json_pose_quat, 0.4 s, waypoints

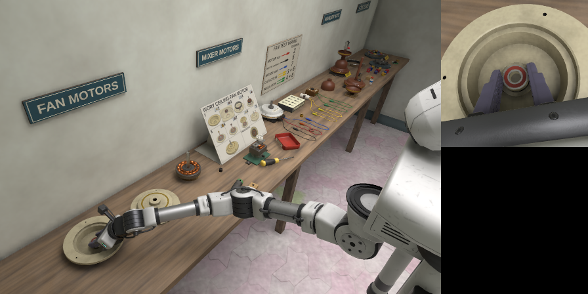R 966 350 28, 67 32 -67, 43 -90 0, 34. Base. Camera 235 627 919, 49 -66 -57, -78 -62 5
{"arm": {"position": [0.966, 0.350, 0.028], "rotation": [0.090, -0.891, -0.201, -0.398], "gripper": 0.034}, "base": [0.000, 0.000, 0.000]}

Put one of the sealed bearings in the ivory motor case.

{"arm": {"position": [0.966, 0.349, -0.002], "rotation": [0.085, -0.900, -0.203, -0.376], "gripper": 0.000}}
